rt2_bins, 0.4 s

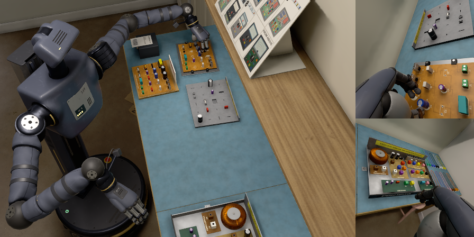R 544 -277 224, 0 0 -100, 100 0 0, 96, tips 15 -12 123, 21 106 124, 4 106 125, -13 107 122, -28 104 102. L 278 738 59, 0 0 -100, -97 25 0, 23, tips 15 -28 124, 24 -66 126, 6 -66 125, -10 -40 65, -22 -39 59. Base. Camera 1069 -729 1486, -35 53 -77, 87 50 -6

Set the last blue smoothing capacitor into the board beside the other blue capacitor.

0 128 128 128 128 128 128 0 128 128 128 128 128 128 128 128 128 128 128 128 128 128 128 128 128 129 128 128 128 205 128 126 129 128 132 129 128 131 128 128 128 129 128 128 128 128 128 128
